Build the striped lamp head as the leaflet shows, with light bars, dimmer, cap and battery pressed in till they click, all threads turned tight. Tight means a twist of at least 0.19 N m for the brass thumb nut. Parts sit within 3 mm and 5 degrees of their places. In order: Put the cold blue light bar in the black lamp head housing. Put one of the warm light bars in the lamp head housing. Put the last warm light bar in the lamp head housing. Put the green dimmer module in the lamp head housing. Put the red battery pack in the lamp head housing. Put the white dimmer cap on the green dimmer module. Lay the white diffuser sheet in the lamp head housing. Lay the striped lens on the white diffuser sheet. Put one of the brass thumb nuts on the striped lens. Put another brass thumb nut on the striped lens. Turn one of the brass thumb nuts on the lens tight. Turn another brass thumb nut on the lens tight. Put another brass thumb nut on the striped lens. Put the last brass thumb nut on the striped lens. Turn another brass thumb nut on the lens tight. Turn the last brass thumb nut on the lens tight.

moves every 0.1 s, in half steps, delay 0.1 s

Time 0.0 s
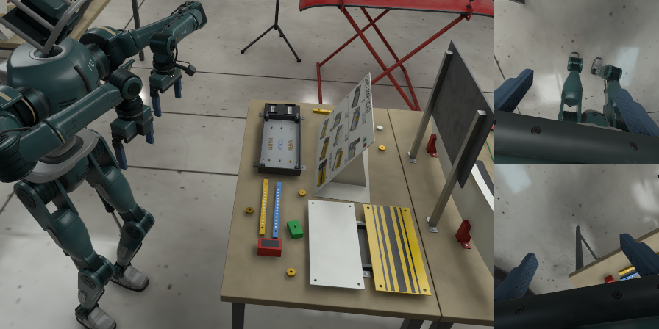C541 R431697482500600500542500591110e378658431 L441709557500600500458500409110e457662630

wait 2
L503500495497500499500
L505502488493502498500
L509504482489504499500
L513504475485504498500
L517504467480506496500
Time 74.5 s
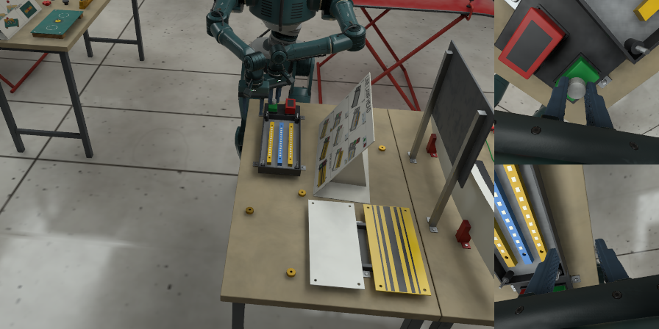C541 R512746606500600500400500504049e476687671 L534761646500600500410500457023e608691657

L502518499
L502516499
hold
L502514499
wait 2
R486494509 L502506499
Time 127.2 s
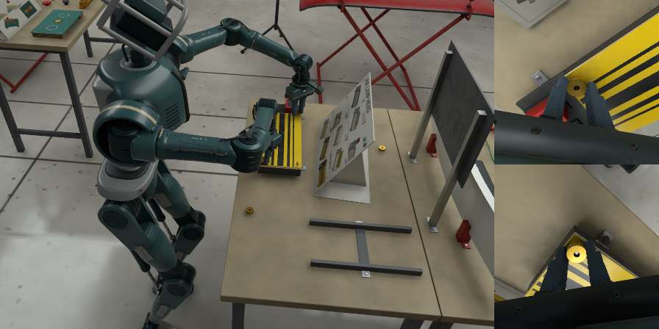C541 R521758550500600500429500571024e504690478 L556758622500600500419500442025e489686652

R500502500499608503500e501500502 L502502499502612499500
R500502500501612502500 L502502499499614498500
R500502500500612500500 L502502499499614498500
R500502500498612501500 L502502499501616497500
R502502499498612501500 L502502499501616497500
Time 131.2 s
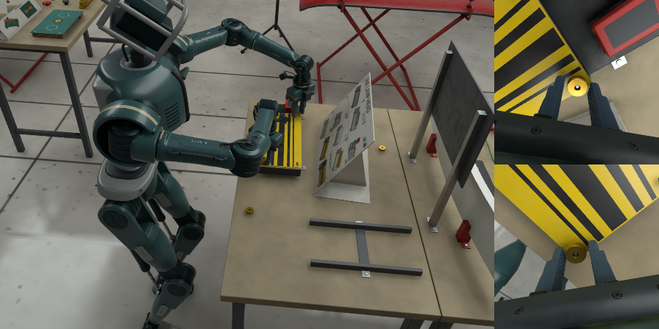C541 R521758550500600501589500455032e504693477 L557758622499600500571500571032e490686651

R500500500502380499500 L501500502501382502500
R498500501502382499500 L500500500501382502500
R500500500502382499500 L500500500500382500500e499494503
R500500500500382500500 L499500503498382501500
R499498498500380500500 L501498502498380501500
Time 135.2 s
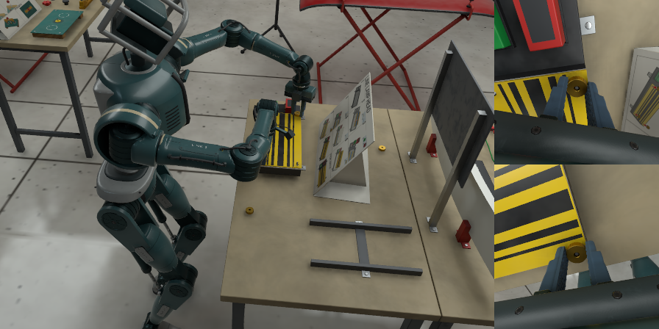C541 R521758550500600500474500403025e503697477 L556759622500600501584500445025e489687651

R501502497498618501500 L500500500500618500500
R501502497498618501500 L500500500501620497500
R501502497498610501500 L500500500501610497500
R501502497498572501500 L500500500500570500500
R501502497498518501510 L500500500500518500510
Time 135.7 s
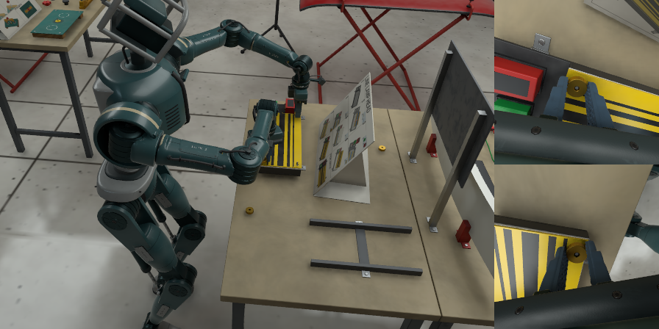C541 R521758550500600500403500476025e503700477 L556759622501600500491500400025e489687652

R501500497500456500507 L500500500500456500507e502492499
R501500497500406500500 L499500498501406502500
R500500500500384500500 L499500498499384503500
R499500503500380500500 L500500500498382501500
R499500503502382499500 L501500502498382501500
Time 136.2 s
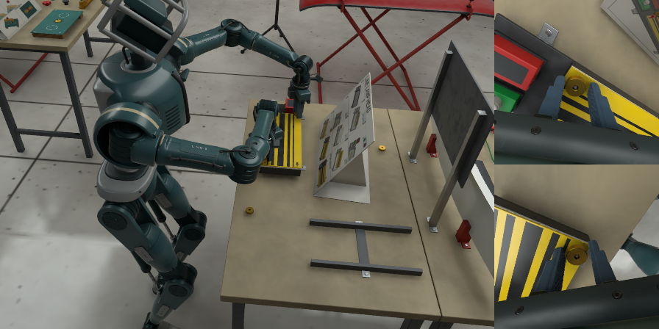C541 R521758550500600500423500436032e503698477 L556759622500600501536500407032e489687651

R501500502502382499500 L500500500501382502500
R501500502502380499500 L502502499501380502500e503496497
R501500502502380499500 L502500499498382501500
R500500500500382500500 L502500499498382501500
R500498500499382498500 L500500500500382500500
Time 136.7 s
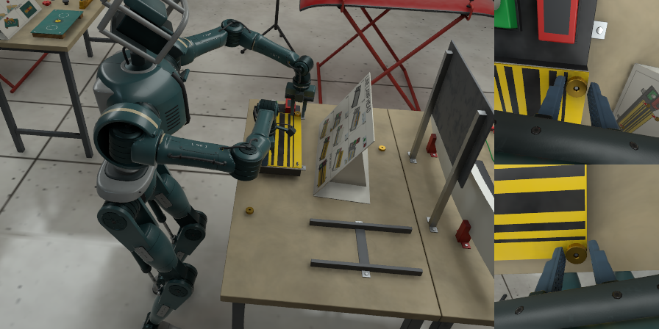C541 R521758550500600501522501403032e503696477 L557759622500600500599500490032e489687651

R499500503502382499500 L502500499500382500500
R498500501502382499500 L500500500498382501500
R500500500502382499500 L500500500498382501500e502494499
R500500500500382500500 L501500502501382502500
R500500500500382500500 L503498501501382502500
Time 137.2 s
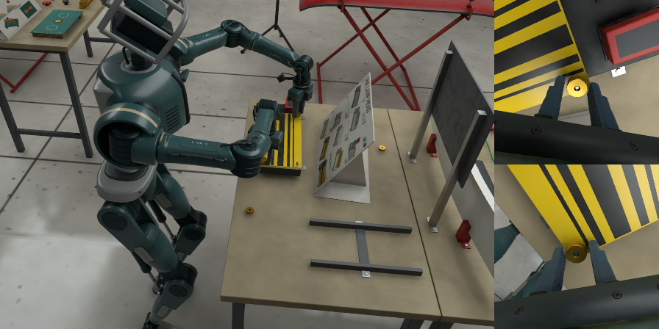C541 R521758550500600501597500476032e504693477 L557759622500600500554500584032e489687651

R498500501502382499500 L500500500498382501500
R498500501502382499500 L500500500498382501500
R500500500500382500500 L499500503500382500500
R500500500500382500500 L499500503501380502500e502494499
R500500500502380499500 L498502501498380501500
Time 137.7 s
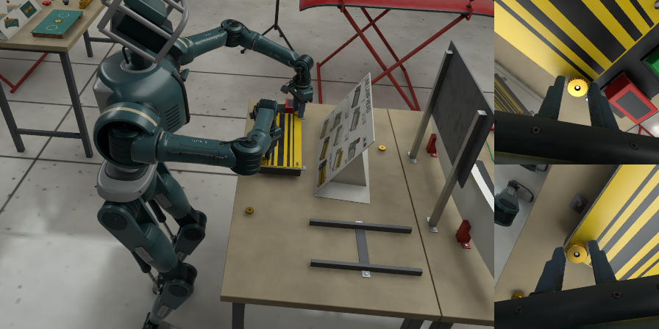C541 R521758550500600500566500575032e504692478 L557758622500600500450500587032e489687651

R499500498502380499500 L500500500498382501500
R499500498500382500500 L500500500499382503500
R500500500500382500500 L500500500501382502500
R500500500500382500500 L498500501500382500500
R500500500502382499500 L498500501500382500500e497492503
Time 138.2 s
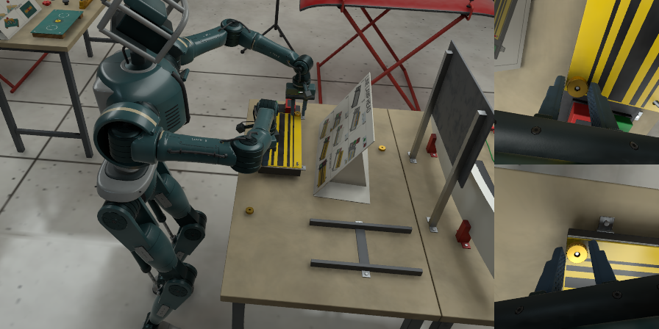C541 R521758550499600500463500593032e504691478 L557759622500600500400500494032e489687651

R500500500502390499500 L498500501498390501500
R500500500500430500500 L499498498498430501500
hold
R500500500500496500500
hold
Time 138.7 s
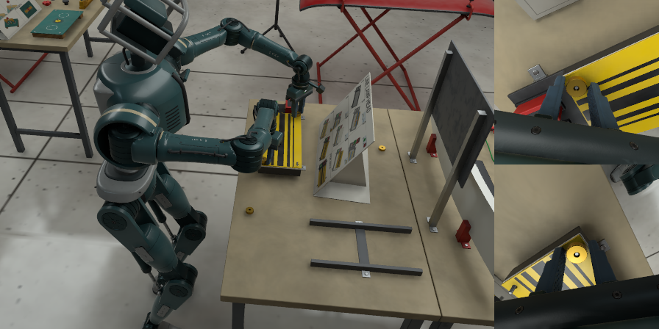C541 R521758550500600499410500543032e504690478 L556759622501600500431500428032e489686652

hold
R500500500500550500489 L502500499500548500490
R500500500500598500500 L503500501502596499500
R500500500498616501500 L501502502502616499500
R500500500498618501500 L501502502502618499500
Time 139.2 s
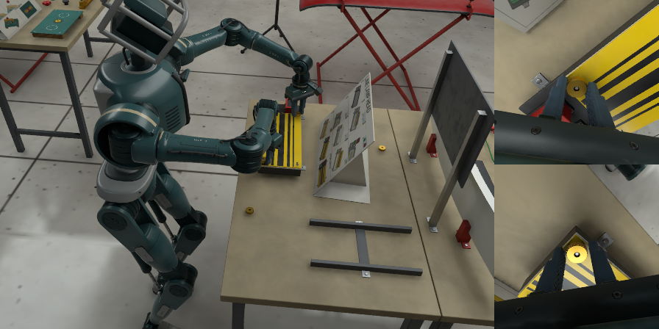C541 R521758550500600500429500571032e504691477 L556759622500600500410500456026e489686652

R501500502498618501500 L503502501501618497500
R501500502500618500500 L503502501501618497500e500496500
R500500500500620500500 L503502501501618497500
R502500499500620500500 L502500499501620497500
R502500499498618501500 L502500499501620497500
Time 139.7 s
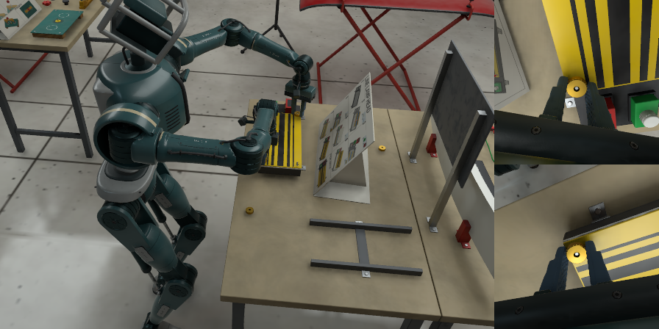C541 R520758550500600500531500595025e504692478 L557759622500600499419500559025e489686651

R502500499498618501500 L502500499501618497500
R502500499498618501500 L502500499500618500500
R502500499498620501500 L502500499500618500500e503496497
R502500499500618500500 L501500497501618497500
R502500499500618500500 L501500497501620497500
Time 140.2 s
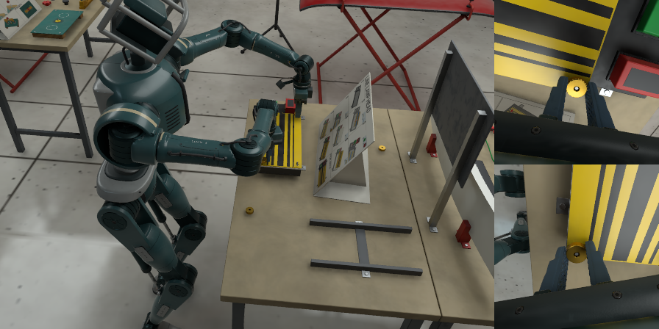C541 R521758550500600500599500515025e504693477 L557759622499600500516501599025e489687651

R502500499501620502500 L501500497499620498500
R501500497501620502500 L501500497500618500500
R501500497498620501500 L499500498499618498500
R501500497498618501500 L499502498499618498500e502494499
R501500497498618501500 L499502498501620497500
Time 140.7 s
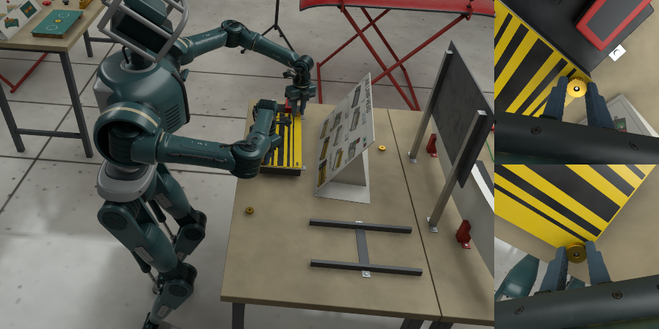C541 R521758550500600501558500419025e504695477 L556759622499600500595501530025e489687651

R501500497498618501500 L499502498501620497500
R501500497498620501500 L499500498500618500500
R501500497498620501500 L499500498500618500500
R501500497498618501500 L499500498502620499500
R501500497498618501500 L498500501502618499500
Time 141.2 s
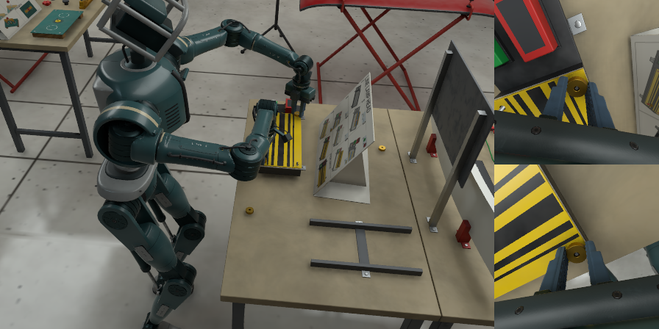C541 R521758550501600500453500412025e503697477 L556759622500600500570500428025e489687651

R501502497498620501500 L498500501500618500500
R501502497498610501500 L498500501500610500500e499496503
R501502497500570500500 L500500500500570500500
R501502497500518500510 L500500500500518500510
R501500497500456500507 L499500498500456500507
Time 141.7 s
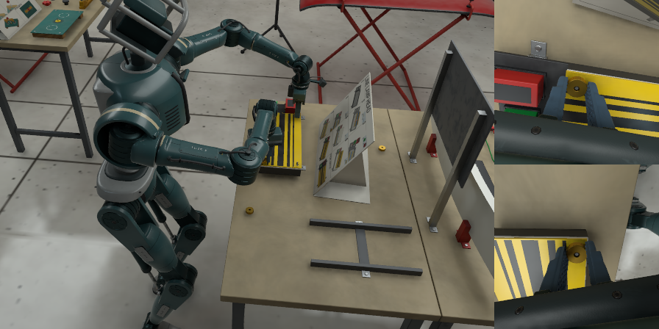C541 R521758550501600500401501486025e503700477 L556759622501600500482500402025e489687652

R501500497500408500500 L499500498500408500500
R500500500500384500500 L500500500499384503500
R501500502500382500500 L500500500499382503500
R499500503500382500500 L500500500498382501500e500496500
R501500502502380499500 L502502499500382500500
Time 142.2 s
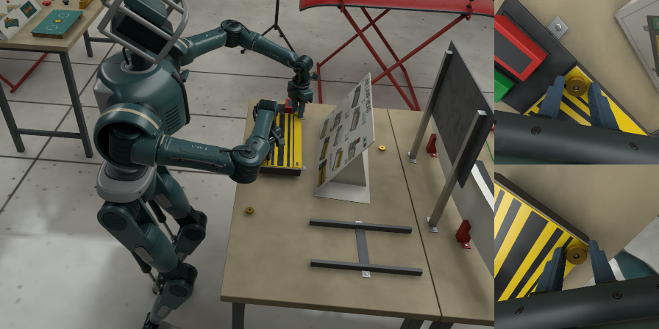C541 R521759550501600500438500421032e503698477 L556759622500600500556501417032e489687651

R501500502502380499500 L502500499500380500500
R500502500500382500500 L502500499498380501500
R498500501500382500500 L500500500498382501500
R498498501502382499500 L500500500499382503500e500496500
R501500502502382499500 L502500499501382502500
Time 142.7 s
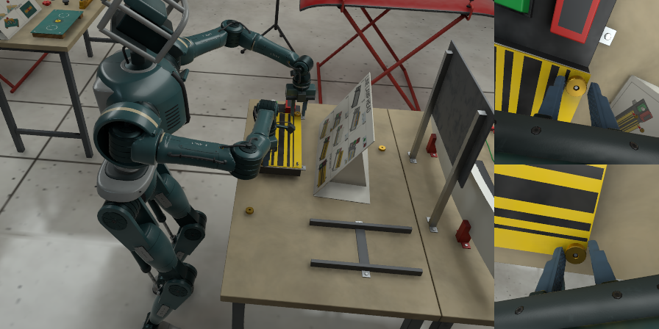C541 R521759550500600500542500409032e503695477 L557759622500600500599500513032e489687651

R500500500500382500500 L502500499500382500500
R501498502500382500500 L500500500498382501500
R498500501502380499500 L499500503498382501500
R498500501502380499500 L501500502501382502500e498492501
R499500498500382500500 L501500502501382502500
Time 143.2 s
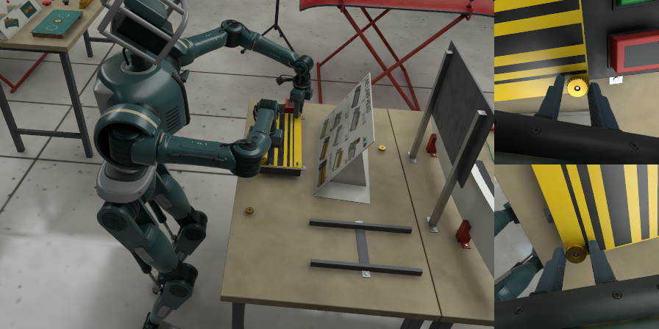C541 R521759550500600500600500497032e504694477 L557759622500600499534501594032e489687651

R500500500500382500500 L500500500498380501500
R500500500502382499500 L501500502498380501500
R500500500502380499500 L501500502500382500500
R499500498500382500500 L500500500501382502500
R500500500500382500500 L498500501499382503500
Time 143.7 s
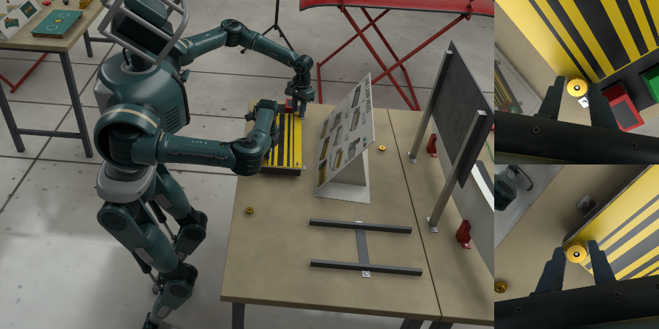C541 R521759550500600500548500588032e504692477 L557759622500600500432500573032e489687651

R500500500500382500500 L498500501498382501500e497494503
R500500500502382499500 L498500501500382500500
R500500500502382499500 L500500500501382502500
R500500500500382500500 L500500500499382503500
R500500500500388500500 L500500500498388501500
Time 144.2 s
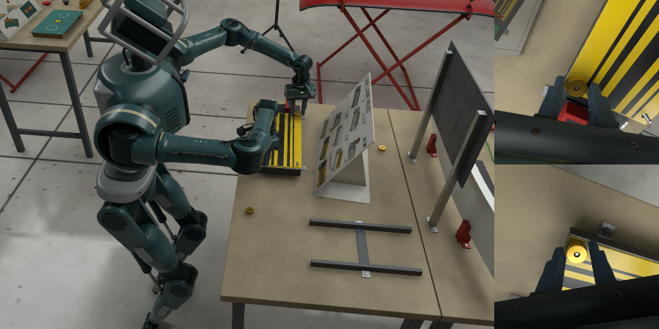C541 R521759550500600500444500583032e504691477 L556759622500600500404500473032e489686651

R500500500500430500500 L498500501500430500500
R499500498500474500500 L497500499500474500500
L500500500
hold
R500500500500510500490 L500500500500510500489
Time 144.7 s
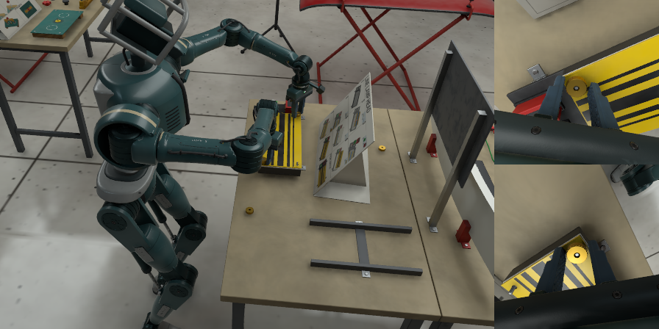C541 R521759550500600499409500542032e504691478 L556759622501600500432500427032e489687652

R500500500500550500500 L500500500500550500500
R500500500500594500500 L500500500500592500500
R500500500500614500500 L502500499502614499500
R500500500498618501500 L502500499501618497500
R502500499498618501500 L502500499501620497500
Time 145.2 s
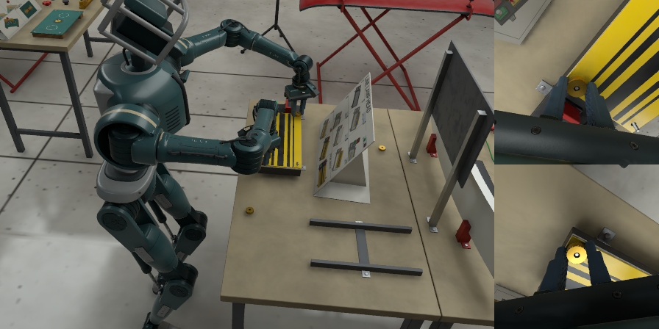C541 R520759550500600500447500585025e504691477 L556759622500600500403500476025e489687652

R503500501498618501500 L502500499501620497500e502496499
R502500499498618501500 L502500499501618497500
R502500499498620501500 L502500499501618497500
R502500499498620501500 L502500499499620498500
R502500499498620501500 L502500499499620498500
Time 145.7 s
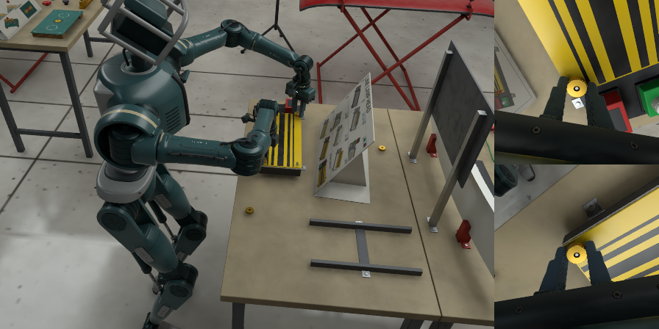C541 R520759550499600500551500586025e504693477 L557759622500600500434500576025e489687651

R502500499498618501500 L501500497501618497500
R504500499498618501500 L501500497501618497500e500494500
R503500497498618501500 L501500497499618498500
R501500497498618501500 L501500497500618500500
R501500497498618501500 L499500498500618500500
